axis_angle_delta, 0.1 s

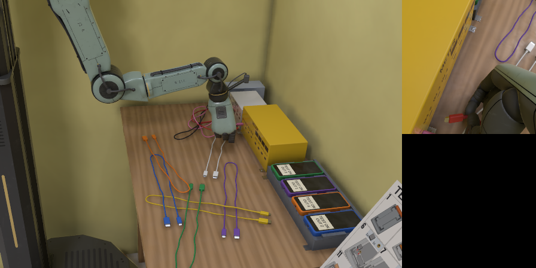R 613 29 33, 30 54 -79, -10 -81 -58, 0, tips 16 50 129, 25 62 132, 8 53 76, -13 52 67. Base. Camera 158 -1333 830, 22 84 -49, 97 -22 5

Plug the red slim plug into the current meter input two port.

position: -2.5 -1.0 0.0; rotation: -0.90 0.11 -0.42 6.0; gripper: 0.0; thumb: 0.8 1.5 -0.9; index: 0.3 -1.4 -1.1; middle: 0.0 0.1 0.0; ring: 0.0 0.0 0.0
base: 0.0 0.0 0.0
